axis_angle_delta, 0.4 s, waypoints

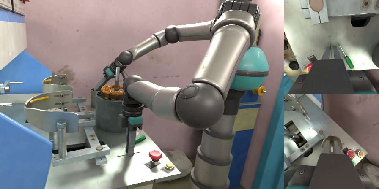R 624 -85 921, 64 9 -76, 1 -99 -12, 15. L 273 243 832, 1 -1 -100, 74 -67 2, 13. Camera 30 806 1218, 34 -90 -29, -92 -38 8

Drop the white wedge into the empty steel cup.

right position: -0.2 0.0 0.9; rotation: -0.64 0.52 -0.56 0.1
left position: -0.3 0.2 0.5; rotation: 0.23 0.96 0.14 0.4; gripper: 1.4
